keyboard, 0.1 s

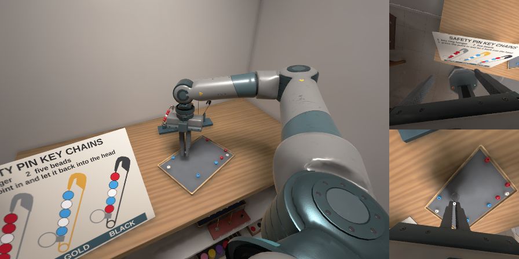R -37 526 543, -2 99 -11, 99 0 -15, 9. L -404 231 151, 0 100 0, 67 0 74, 128. Base. Head -48 37. Camera 1403, 0 60 80, 100 0 0

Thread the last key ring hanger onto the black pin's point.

R> r9 w4 e5 x2
